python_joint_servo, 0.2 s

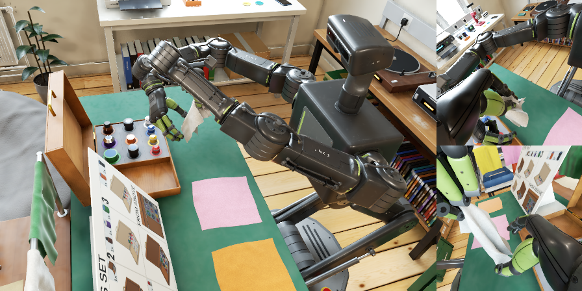R joints 92 54 -86 78 148 -85 -17, 437 -192 916, -66 39 -64, 51 86 0, 76, tips 15 1 125, 23 92 125, 6 92 125, -10 40 66, -21 39 60. L joints 111 -20 -76 28 136 -104 -52, 391 -168 1022, -23 13 -97, 51 86 0, 0, tips 13 -40 125, 23 -47 125, 6 -49 126, -10 -43 56, -22 -42 51. Torso joints 236. Base. Camera 633 610 1635, -27 -67 -69, -95 30 8
right.servo_j([1.606, 0.937, -1.500, 1.361, 2.585, -1.479, -0.291])
right.gripper.move(0.076)
right.move_thumb(0.015, 0.001, 0.125)
right.move_index(0.023, 0.092, 0.125)
right.move_middle(0.006, 0.092, 0.125)
right.move_ring(-0.010, 0.040, 0.066)
right.move_little(-0.021, 0.039, 0.060)
left.servo_j([1.943, -0.349, -1.332, 0.484, 2.366, -1.823, -0.899])
left.gripper.move(0.000)
left.move_thumb(0.013, -0.040, 0.125)
left.move_index(0.023, -0.047, 0.125)
left.move_middle(0.006, -0.049, 0.126)
left.move_ring(-0.010, -0.043, 0.056)
left.move_little(-0.022, -0.042, 0.051)
torso.move(0.236)
base.move(0.000, 0.000, 0.000)

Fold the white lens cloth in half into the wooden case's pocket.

right.servo_j([1.596, 0.960, -1.494, 1.413, 2.589, -1.453, -0.275])
right.move_middle(0.007, 0.092, 0.125)
left.move_thumb(0.019, -0.075, 0.107)
left.move_index(0.018, -0.032, 0.118)
left.move_middle(0.004, -0.033, 0.116)
left.move_ring(-0.010, -0.042, 0.056)
